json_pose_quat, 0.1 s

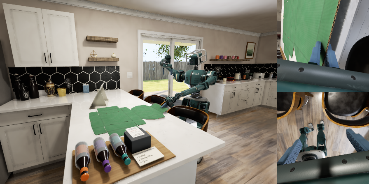R 348 -228 360, 0 0 -100, 0 -100 0, 110. L 726 -13 29, 70 -43 -58, -56 17 -81, 12. Base. Camera 1774 771 466, -66 -73 -20, -74 67 -1
{"right": {"position": [0.348, -0.228, 0.360], "rotation": [0.000, -1.000, 0.000, 0.000], "gripper": 0.110}, "left": {"position": [0.726, -0.013, 0.029], "rotation": [0.194, -0.488, 0.741, -0.418], "gripper": 0.012}, "base": [0.000, 0.000, 0.000]}

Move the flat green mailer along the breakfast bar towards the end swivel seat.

{"left": {"position": [0.711, -0.011, 0.030], "rotation": [0.167, -0.506, 0.757, -0.378], "gripper": 0.033}}
